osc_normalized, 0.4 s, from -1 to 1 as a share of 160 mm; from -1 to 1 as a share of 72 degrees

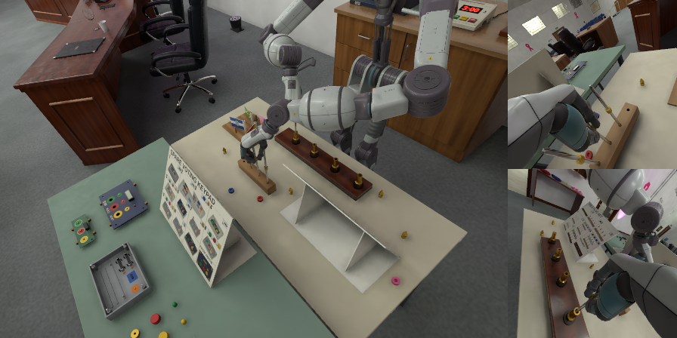R 480 -10 194, 3 3 -100, 69 72 4, 4, tips 21 44 153, 34 66 155, 8 71 154. L 753 53 161, 0 -1 -100, -87 49 -1, 4, tips 22 -45 153, 33 -67 154, 9 -70 154. Base. Camera 1160 815 1017, -31 -61 -73, -80 58 -14

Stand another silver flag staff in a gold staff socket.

[0.000, -0.001, 0.011, 0.000, 0.000, 0.000, 0.83, -0.001, -0.032, 0.002, 0.001, 0.031, 0.001, 0.000, 0.028, 0.002, -0.080, 0.057, 0.504, 0.000, -0.002, -0.007, 1.00, 0.000, 0.000, 0.000, 0.000, 0.000, 0.000, 0.000, 0.000, 0.000, 0.000, 0.000, 0.000]
